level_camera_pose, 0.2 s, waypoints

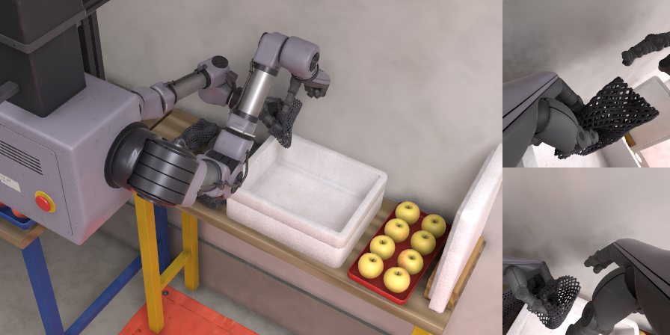R 154 1077 1392, -17 98 5, 59 7 80, 96, tips 15 -12 123, 26 105 124, 5 106 125, -11 40 66, -27 37 60. L 124 1181 1412, 50 18 -85, -84 -15 -53, 3, tips 15 -35 125, 21 -53 126, 5 -52 125, -11 -40 65, -27 -38 58. Base. Camera 1376, 2 69 73, 100 -3 0
R539769598483598505559507580096t500500500i500500500m500500500r500500500l500500500 L531795603550518415416485447003t500500500i500500500m500500500r500500500l500500500 B500500500

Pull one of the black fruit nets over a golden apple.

R537776598485599505558504581096l500500501 L533795603552519416417489446000t501497499i500501499l500500499
